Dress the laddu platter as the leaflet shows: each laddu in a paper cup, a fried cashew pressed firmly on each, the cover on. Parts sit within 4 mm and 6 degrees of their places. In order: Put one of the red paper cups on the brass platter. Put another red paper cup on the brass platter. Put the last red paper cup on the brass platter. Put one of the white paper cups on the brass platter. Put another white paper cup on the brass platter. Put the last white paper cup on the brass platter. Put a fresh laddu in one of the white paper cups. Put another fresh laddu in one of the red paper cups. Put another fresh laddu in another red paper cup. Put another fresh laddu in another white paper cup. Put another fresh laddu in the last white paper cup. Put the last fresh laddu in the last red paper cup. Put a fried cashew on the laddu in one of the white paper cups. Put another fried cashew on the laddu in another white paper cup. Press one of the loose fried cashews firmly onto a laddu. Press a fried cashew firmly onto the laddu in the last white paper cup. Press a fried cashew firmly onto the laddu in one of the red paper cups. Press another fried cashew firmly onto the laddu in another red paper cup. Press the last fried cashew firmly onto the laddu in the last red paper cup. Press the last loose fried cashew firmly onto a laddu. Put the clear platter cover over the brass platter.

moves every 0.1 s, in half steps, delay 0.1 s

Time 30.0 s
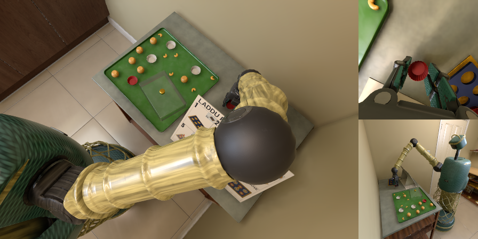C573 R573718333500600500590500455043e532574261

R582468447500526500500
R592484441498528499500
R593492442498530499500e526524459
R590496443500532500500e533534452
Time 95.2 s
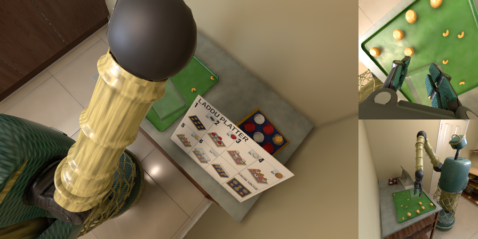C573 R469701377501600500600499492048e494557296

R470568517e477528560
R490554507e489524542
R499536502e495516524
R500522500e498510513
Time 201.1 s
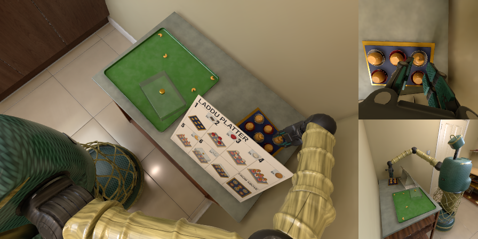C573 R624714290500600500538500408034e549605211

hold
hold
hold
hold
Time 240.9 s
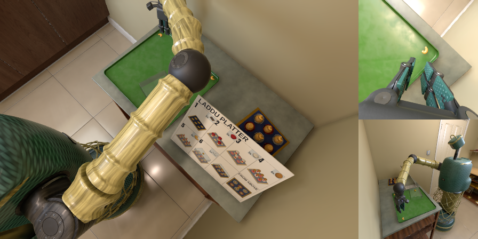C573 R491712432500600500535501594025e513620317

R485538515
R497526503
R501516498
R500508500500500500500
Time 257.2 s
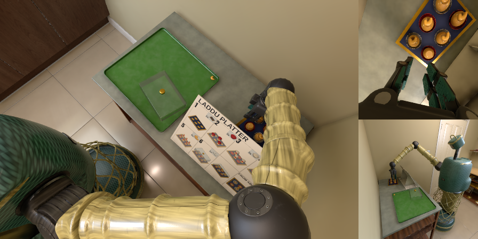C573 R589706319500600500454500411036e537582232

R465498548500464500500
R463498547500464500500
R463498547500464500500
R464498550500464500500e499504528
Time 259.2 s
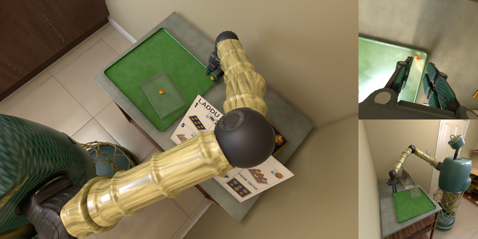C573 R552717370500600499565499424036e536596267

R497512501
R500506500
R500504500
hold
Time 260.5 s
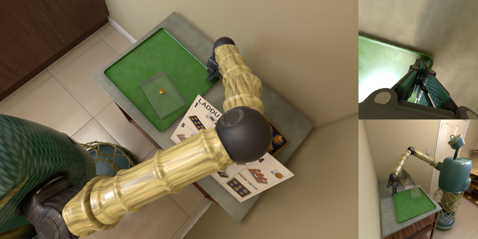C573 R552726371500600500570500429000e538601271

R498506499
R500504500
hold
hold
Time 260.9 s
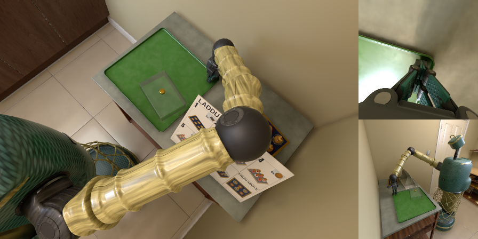C573 R552727371500600500570500429000e538602271

hold
hold
R493500501
R488500502e493492506
R482502501
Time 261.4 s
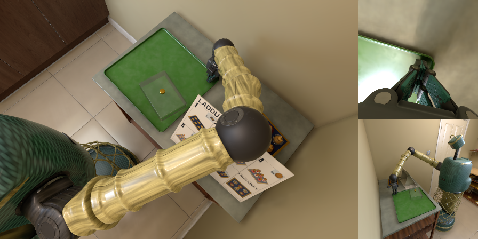C573 R551727371500600500570500429000e538602271

R480500502
R479500504
R479500504
R481500503
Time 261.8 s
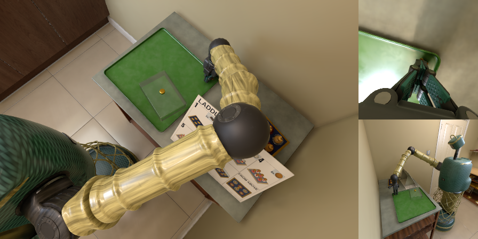C573 R547727371500600500570500429000e537600273

R486502503
R493502501
R496498500
R498492499
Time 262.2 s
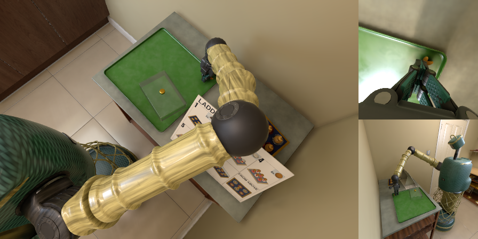C573 R545727371500600500570500429000e536600273

R500484500
R500478500
R498474499500502500534
R500462500500504500500
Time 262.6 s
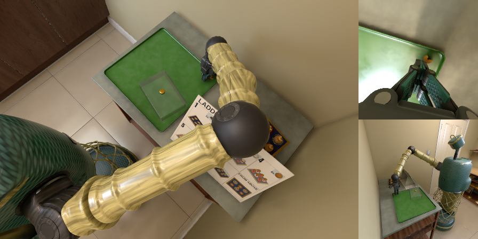C573 R545724371500600500570500429000e536598272

R502452501500508500500
R506468500
R509494499500504500500
R508510501
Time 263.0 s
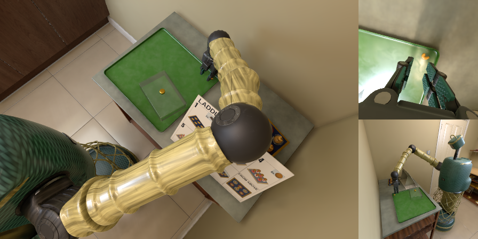C573 R545717371500600500567500426034e535595270

R504514502500502500500
R498510499
R498506499
hold
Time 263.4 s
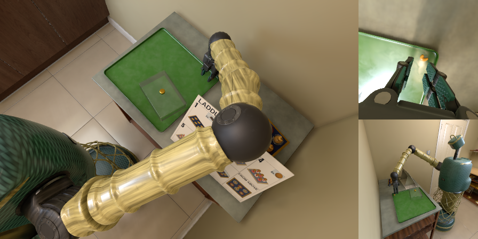C573 R546719371500600500566500425034e535596270

hold
hold
hold
R504506500500496500466
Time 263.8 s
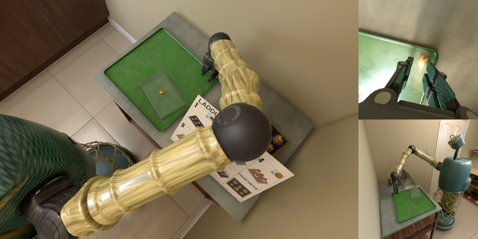C573 R546720371500600500566500425034e535596270

R513514499500492500500
R518524499500492500500
R518526499500492500500
R511524500500494500500
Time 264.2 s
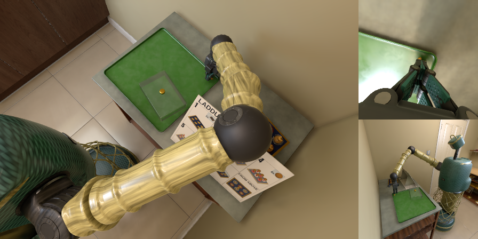C573 R549723371500600500570500428000e537599271

R502520501
R500512500
R500506500
R500502500
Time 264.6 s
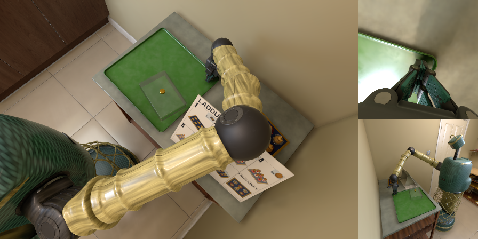C573 R550727371500600500571500430000e538602271

hold
hold
hold
hold
R500502500
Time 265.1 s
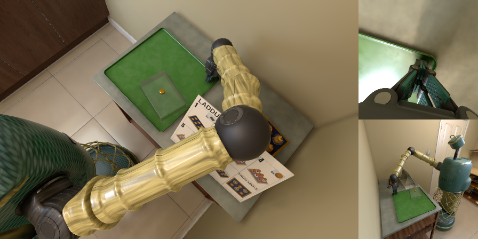C573 R550727371500600500571500430000e538602271

hold
hold
R494502500
R488502502
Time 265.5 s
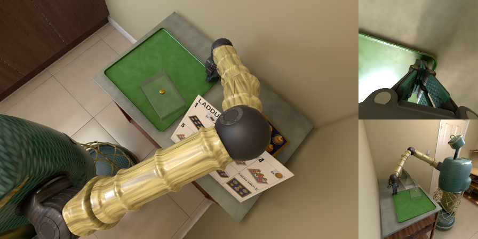C573 R550727371500600500571500430000e538602271

R484502502
R481502503e492492510
R482504501
R484502502
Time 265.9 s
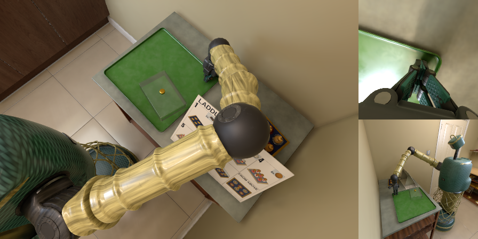C573 R547727371500600500571500430000e537601272

hold
hold
R498496499500500500500
R498488499
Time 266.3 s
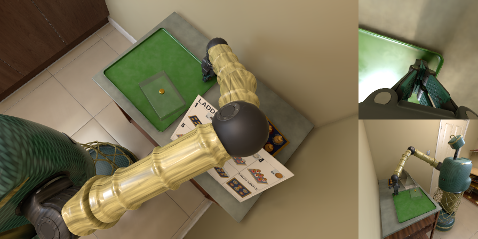C573 R546727371500600500571500430000e536600273

R500478500
R500472500500500500534
R500462500500504500500
R499454502500510500500
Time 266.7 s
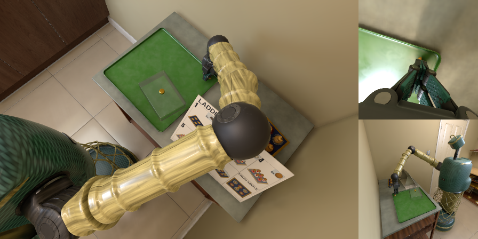C573 R546721371501600500570500429017e536597271

R502468501500510500500
R504492500
R506510500500502500500
R504514502
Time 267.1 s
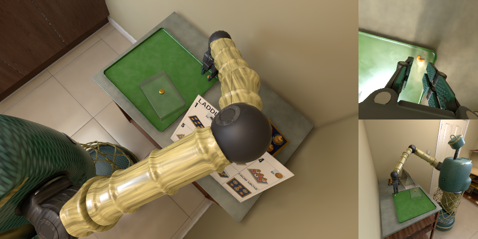C573 R546718372501600500567500426034e535595270

R499510502
R497504501
R498502499
hold
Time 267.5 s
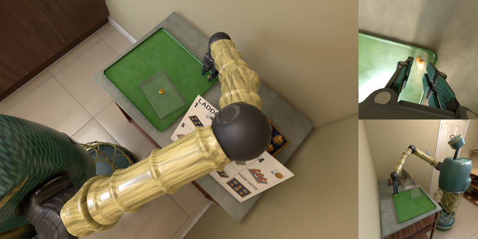C573 R547720372501600501567500426034e535596271

hold
hold
R500508500
R502520501
R504530502
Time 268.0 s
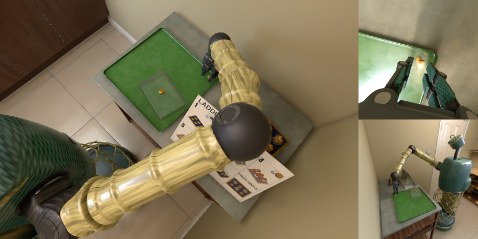C573 R547720372501600501567500426034e535596271

R504532502
R500528500
R498520499
R498510499
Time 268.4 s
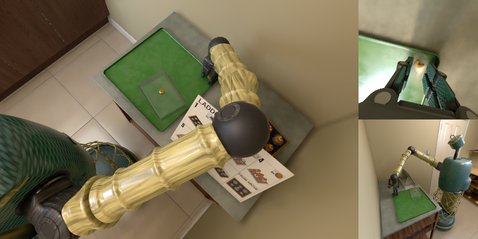C573 R547728372501600500567500426034e537601273

R500504500
R500502500
hold
hold
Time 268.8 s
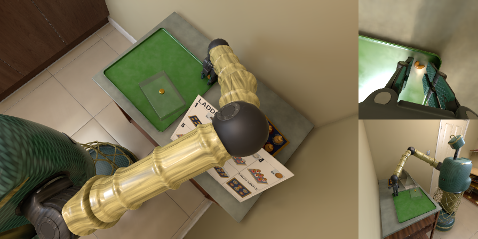C573 R548729372501600501567500426034e537601273

R498500499500500500482
hold
hold
R499500502
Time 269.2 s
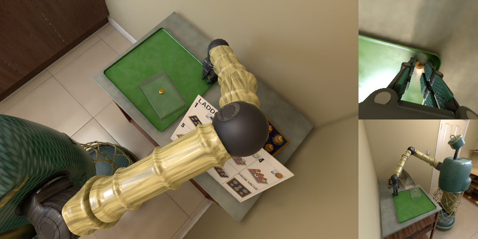C573 R547729371501600500567500426022e537601273

R499498502
R500488500500500500493
R498472499500500500504
R499444497
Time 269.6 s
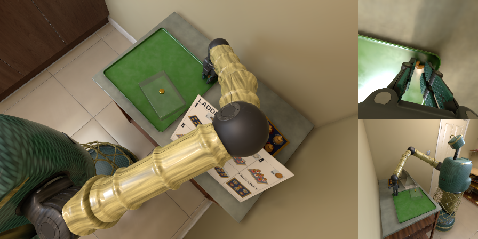C573 R548727372501600501567500426021e537601273

R502420496e489460476
R507406488499504502500e487452464
R513404479499510502500e488452456
R521422465500520500500e492460451
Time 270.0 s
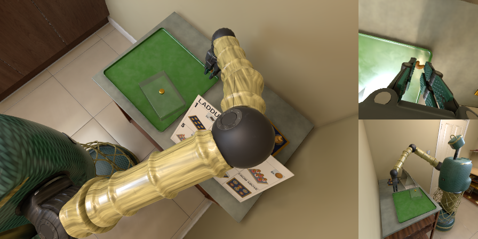C573 R548710370500600501565501424022e535593267

R529448456498530499500
R532478450497534501500
R533496453499534502500
R528510460500526500500
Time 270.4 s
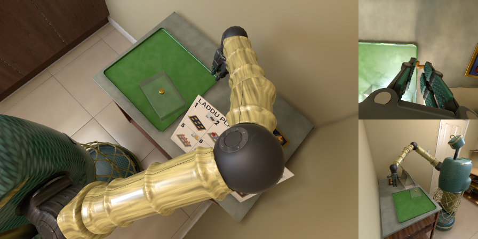C573 R556701359500600500545500411022e534585255

R521516470500516500500
R509520484
R502520496
R500514500
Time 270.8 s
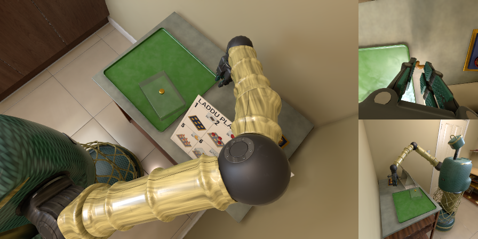C573 R558705355500600500538500408022e535586253

R500506500
hold
hold
hold
R497500501e488486512
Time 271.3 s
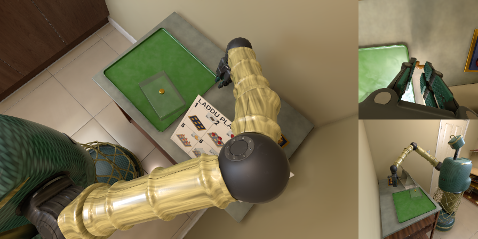C573 R559706355500600500538500408022e536586253

Re471470529
Re459460537
Re457462541
Re456464542
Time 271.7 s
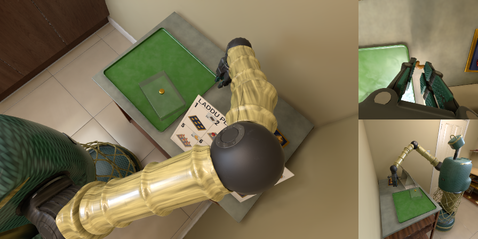C573 R558706355500600500538501408022e530581258

Re454466542
Re454470542
Re454474542
Re454476543
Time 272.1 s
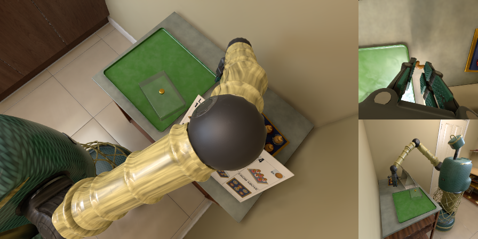C573 R559706355500600501538501408022e521574267

Re463482537
hold
hold
hold
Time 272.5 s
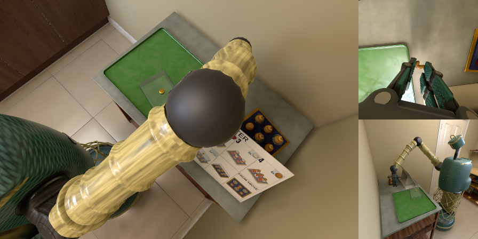C573 R558706355500600500538500408022e514570274

hold
hold
R499488502
R502476496e507494477
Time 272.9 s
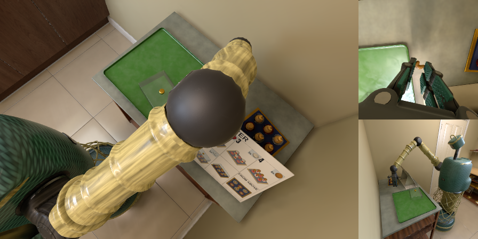C573 R558706355500600500538500408022e514570273

R513466479e527498446
R526466459e545504419
R542474437500500500500e558514398
R555484421e548514401
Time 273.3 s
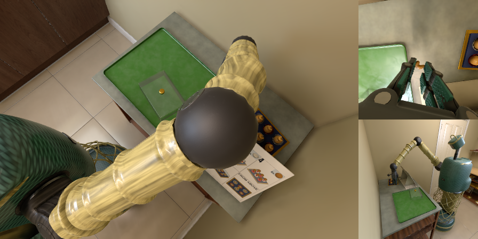C573 R561699351500600500538500408022e519570263

R560490414
R558494414
R556498413
R557506411
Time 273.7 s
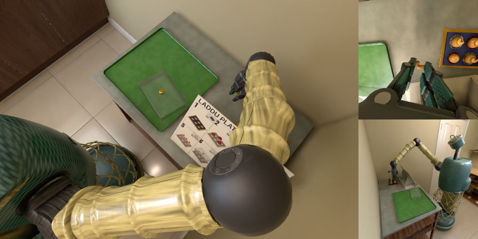C573 R574697333500600501538501408022e527572243

R559514412e518512441
R557526416e519516449
R549542430
R539558443
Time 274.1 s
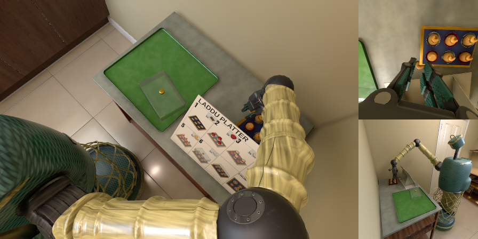C573 R587701312500600501538501408022e533577227

R524560464
R511552485
R502536496
R498522499
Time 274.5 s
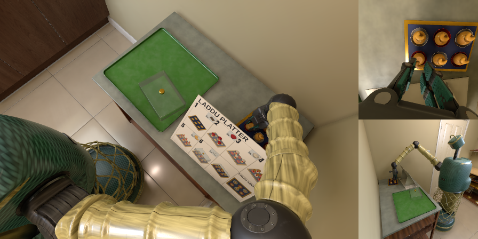C573 R592712306500600500538500408022e537582226

R498512499
R500506500
hold
hold
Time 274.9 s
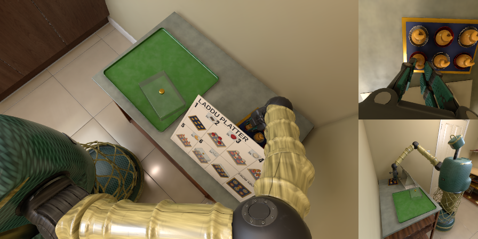C573 R592716306500600500538500408022e538584227

hold
hold
R497506503
R498514506
R498516504
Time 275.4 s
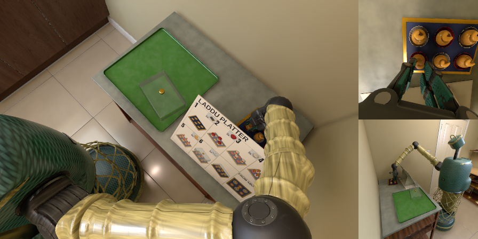C573 R592716306500600500538500408022e538584228

R499514502
R500510500
hold
R497502501
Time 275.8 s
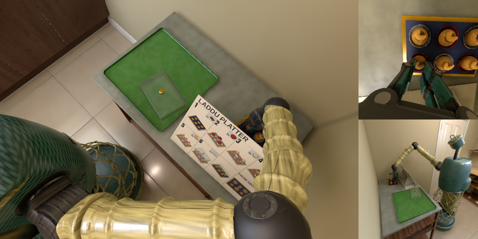C573 R592720306500600500538500408022e539586229

hold
hold
hold
hold
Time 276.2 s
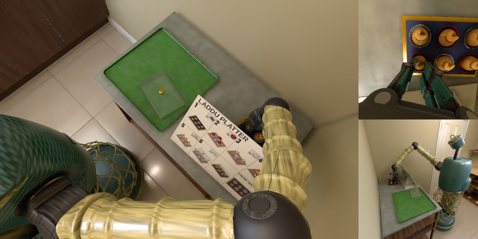C573 R592720306500600501538500408022e539585229

R500500500
hold
hold
R498500499500500500512
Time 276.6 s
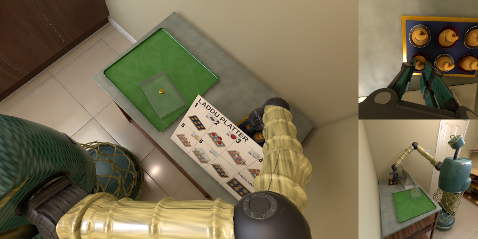C573 R592720306500600500538500408022e539586229

hold
hold
R499498502
R499494502
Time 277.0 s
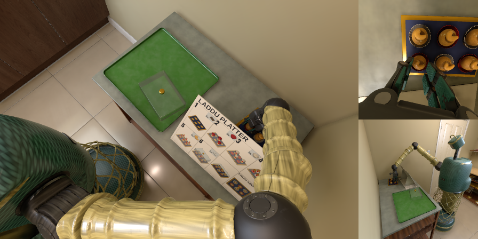C573 R592720306500600501538500408034e539586229

R499482502e492488503
R498472499
R496476500
hold
